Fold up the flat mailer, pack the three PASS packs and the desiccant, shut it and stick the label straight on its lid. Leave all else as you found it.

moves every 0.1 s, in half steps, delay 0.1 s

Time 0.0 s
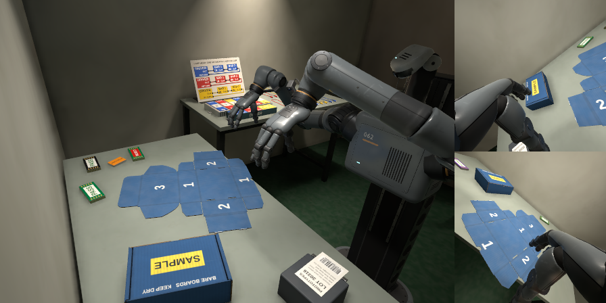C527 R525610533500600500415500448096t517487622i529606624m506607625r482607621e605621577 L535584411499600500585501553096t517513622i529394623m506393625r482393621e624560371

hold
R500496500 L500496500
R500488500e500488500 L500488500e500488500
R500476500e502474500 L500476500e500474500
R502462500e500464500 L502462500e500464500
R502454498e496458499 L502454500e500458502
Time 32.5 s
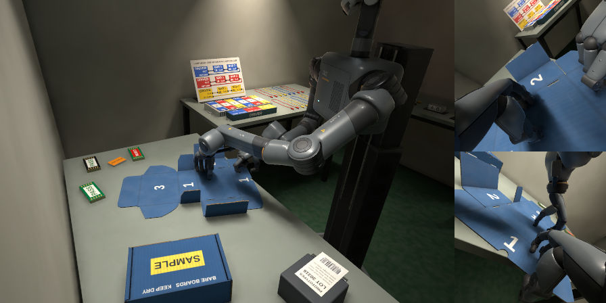C527 R525660510487599498404487476028t517516608i527577609m506544575r487540567e615623583 L485656500500600500535500406050t517488624i526422625m506420624r484420621e560592425

Li501494501
Li501493500
R489508502500500498500
R483514503502500498500 Lt500494500
R478514500 Lm500498501
R476506498500500498500
R482502499i500501501
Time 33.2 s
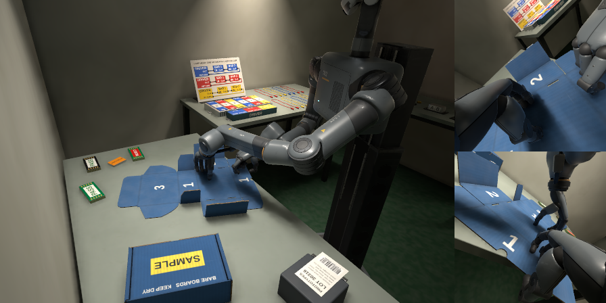C527 R523661510487599499404487476028t517516608i527576608m506544575r487540567e614623583 L485656500500600499535499406051t517487624i526421625m506419624r484420621e560592425

R484500501 Li501493500
R486492500499498504500t500503499i500501501 Lt500494499m500499501
R486482500498498510500
R486474500495496515500 Lt500493500i500495501
R486466500492494521500t500504498
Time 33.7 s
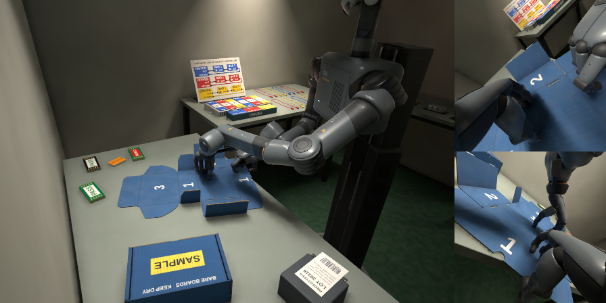C527 R522659510484599498405484475030t518513609i527577609m506544575r487540567e614623583 L485656500499600499535500406052t517488623i527419624m506419624r484420621e560592425

R478460498495492517500t499505498e499492520
R470460497496492512500t499506497e479496517 Li500496501
R463460494497492508500 Lt500493500m500500501
R455464493499490504500t499506497 Li500497500
R447472491500492502500
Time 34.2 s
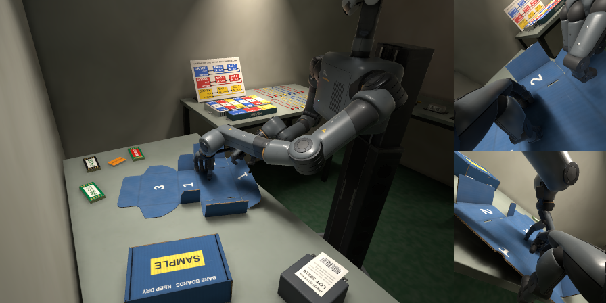C527 R519648509472596492409471469029t518515608i527577609m506544575r487540567e613622587 L485656500499600500535500406051t516487624i527418625m506419625r484420621e560592425

R446482493500494502500t499504498 L502536498
R476484498t499502499 L501516494i500498500
R513484506t499500500 L503492484m500500501
R543506511500506500500 L508482451i500499500
R559534512500510498500t499499500 L518482416t500500499i500501500m500502500
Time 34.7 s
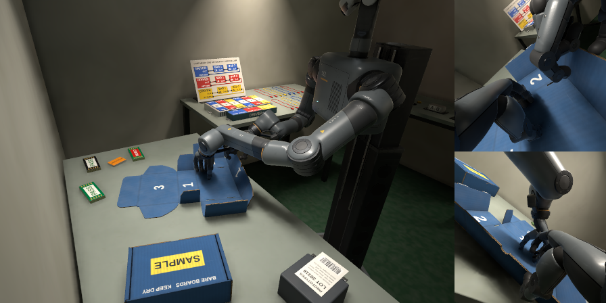C527 R513642508472595491411470465025t517519606i527577609m506544575r487540567e606622588 L485655499501600499535499406048t517482624i527417625m506418625r484420621e560592423

R552554506501512496500t500498501 L521492398t500505500i500503500m500501499
R530564505501512496500t501497501e540496492 L519504398t500506500e537486435
R504552503 L512518427
R482528499500502498500 L504526462i500501500
R474510498 L502526488
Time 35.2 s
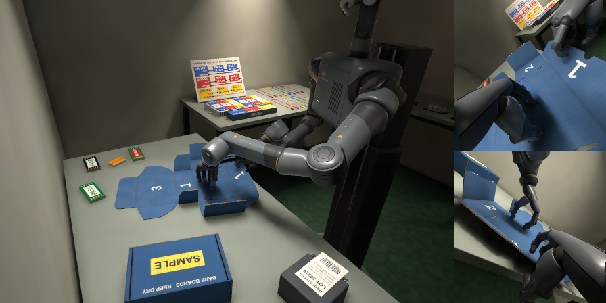C527 R523655510473596494408472473027t517517607i527577609m506544575r487540567e619621587 L490654476500600499535499406050t517486623i527419625m506420625r484420621e569589407

R474500496 L501524496
R479484494500496502500 L501530496
R479468494500492502500 L501534496i500501499
R473462493500490502500 L501536496
R463462492499488504500 Li500501500
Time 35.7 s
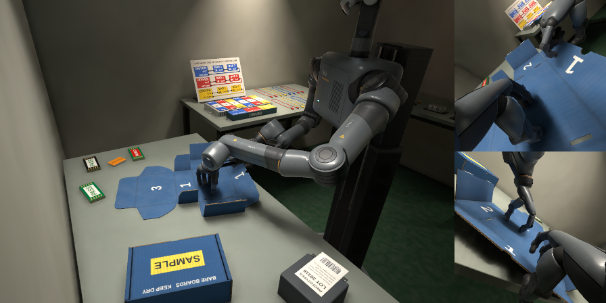C527 R518652509472596493409471471028t517516607i527577609m506544575r487540567e613622586 L490656475500600500535500406050t517487623i527420625m506421624r484420621e570590408

R453468490500490502500
R445478489500496498500t499500500 Lm500498501
R441490488501498494500
R441500490t499501500 Lm500497501
R443508491503500496500 Lt501498501
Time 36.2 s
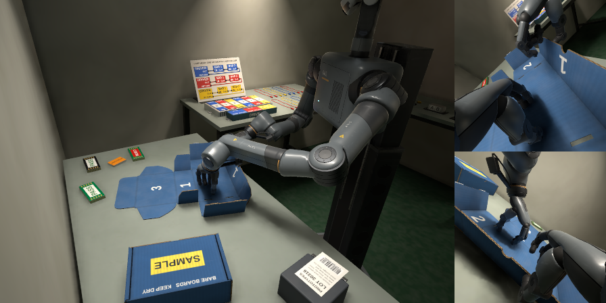C527 R506644507473596491411471465029t518515608i527577609m506544575r487540567e600622585 L490656475500600499535500406050t517488623i527420624m506421624r484420621e570590408

R447516489
R455524493
R463530494e479498494 Li500501501m500497501
R468532495t499501500
R474532496 Lm500496501
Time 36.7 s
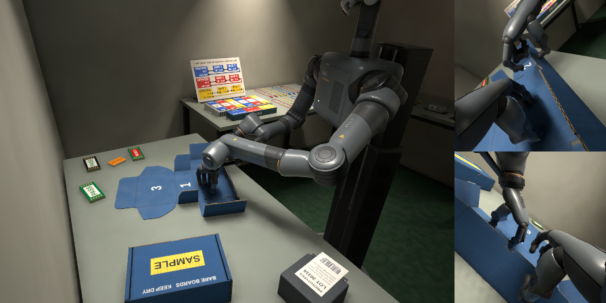C527 R495647505474596492410473465028t517516607i527577609m506544575r487540567e590622581 L490656475500600499534499406050t517487624i527420625m506421624r484420621e569590408

R484524497
hold
Rt500499501 Lt501498500
hold
Rt501502501i500498500
R493508503501502492500t501504501i500495500
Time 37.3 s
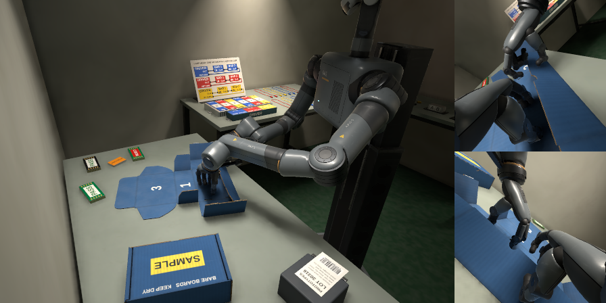C527 R493650504474596492410473465027t517517607i527577609m506544575r487540567e589622580 L490656475500600500534500406051t517487624i527420625m506419625r484420621e570590408

R493504505505504485500 Lm500498501
R493500507507506483500t500504500i500495500
R495496507507508483500t500499500i500495500 Lt501497501
R501498508505508483500i499495500
R505498509505510483500i499495500 Lt501497500
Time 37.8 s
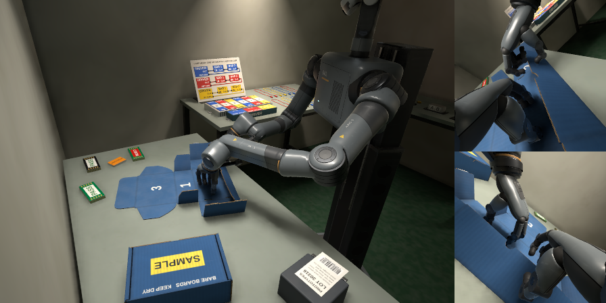C527 R493648506486599497406486469021t518519608i526569609m506544575r487540567e585621579 L490656475500600500534500406050t517487624i527420625m506419625r484420621e570590408

R509502510505514483500t499499500i499495500 Li500500499
R513502508505514485500i499495500
R517502507504514487500i499495500
R517504507502516486500i500495500 Lm500499501
R517506507502516486500i500495500
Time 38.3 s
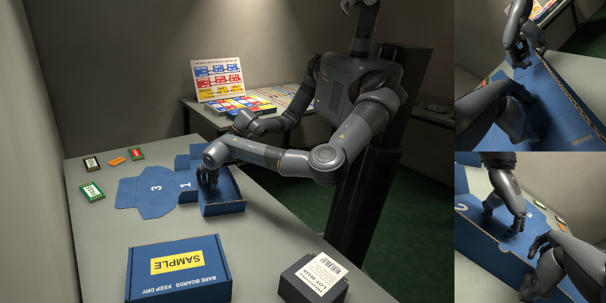C527 R499647509499600501402499481019t517517608i525561609m506544575r487540567e584622575 L490656475500600499534499406051t517487624i527420624m506419624r484420621e570590408

R515506507502514486500i500495500
R513506504502514486500i499495500 Li500500501
R512506504502514486500i499495500
R506504503502510490500 Lt500496500
Rt501504500i500498498m500500499r500500499
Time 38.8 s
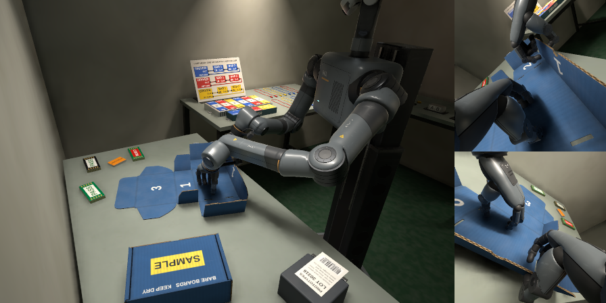C527 R505648510511599502401511494015t517517608i524553609m506544575r487540567e585623571 L490656475500600499534500406051t517487624i527420625m506420624r484420621e570590408

Rt501510498i500494495m500500497r500500497
Rt501515496i499490492
Rt501513496m500500497r500500497 Lm500499501
Rt501512497i499490496m500500497r500500497
Rt501511497i499491497m500500497r500500497
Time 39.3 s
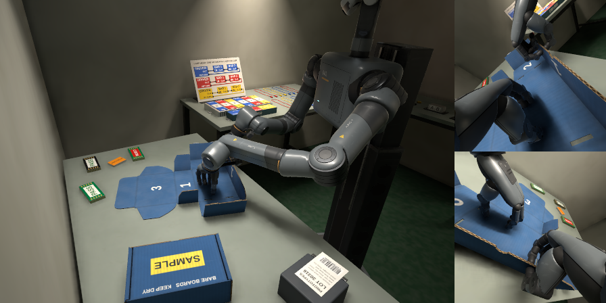C527 R505648510512599502401512495000t518530606i524546603m506544571r487540563e585623571 L490656475500600500534500406051t517487623i527420625m506419625r484420621e570590408

Rt501512495i499488494m500500497r500500497 Lt500496500
Rt501513494m500500497r500500497 Lm500500501
Rm500500497
Ri499489492m500500497r500501498 Lt501495500
hold
